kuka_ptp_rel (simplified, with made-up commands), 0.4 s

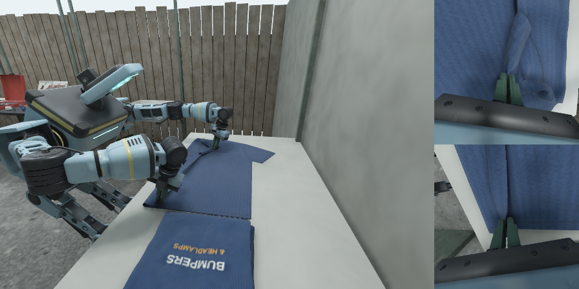R joints 134 36 -99 80 -69 102 -46, 546 -238 27, -34 -1 -94, 94 0 -34, 5. L joints 130 13 -97 30 103 -108 -103, 656 243 29, -31 -1 -95, -82 50 27, 4. Torso joints 263. Base. Camera 845 -763 481, -15 91 -39, 99 17 0

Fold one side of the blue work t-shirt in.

R: PTP_REL {A1 -0.22, A2 -0.79, A3 0.03, A4 -1.51, A5 -0.18, A6 0.15, A7 -0.71}
R: GRIP(6.6)
L: PTP_REL {A1 -0.09, A2 0.02, A3 0.02, A4 0.04, A5 -0.03, A6 0.09, A7 0.01}
L: GRIP(0.0)
